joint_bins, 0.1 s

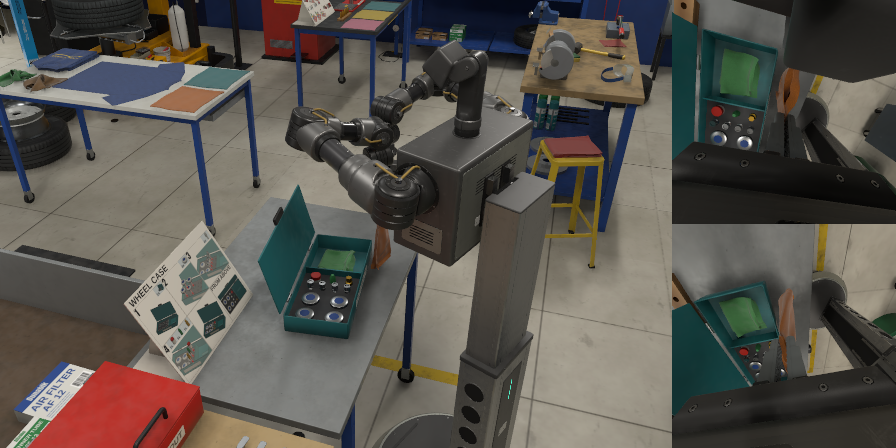R joints 96 31 -105 120 -69 4 58, 425 -160 1112, -9 15 -98, -86 -50 0, 9. L joints 98 -10 -104 108 -67 -6 147, 381 -86 1113, 8 -15 -99, -87 -50 0, 3. Torso joints 933. Base. Camera -663 1276 2168, 56 -62 -54, -75 -66 -2

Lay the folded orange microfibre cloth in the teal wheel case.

125 125 127 121 129 127 124 11 125 130 126 125 130 127 122 5 128 128 128 128
